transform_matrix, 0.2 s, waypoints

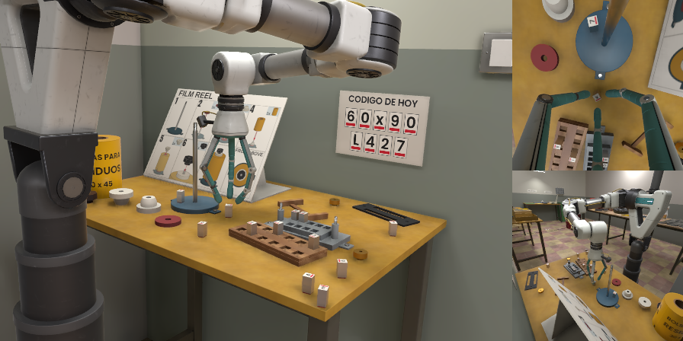R 429 25 849, 0 0 -100, 94 -33 0, 37, tips 0 -24 200, 22 12 200, -22 12 200. Base. Camera -329 -736 1162, 73 65 -23, 67 -74 3
matrix: 0.334 0.943 0.000 0.429 0.943 -0.334 0.002 0.025 0.002 0.000 -1.000 0.849; gripper: 0.037; thumb: 0.000 -0.024 0.200; index: 0.022 0.012 0.200; middle: -0.022 0.012 0.200
base: 0.000 0.000 0.000

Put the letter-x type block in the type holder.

matrix: 0.341 0.940 0.000 0.429 0.940 -0.341 0.003 0.025 0.003 -0.001 -1.000 0.834; gripper: 0.018; thumb: 0.000 -0.016 0.199; index: 0.014 0.008 0.200; middle: -0.014 0.009 0.199
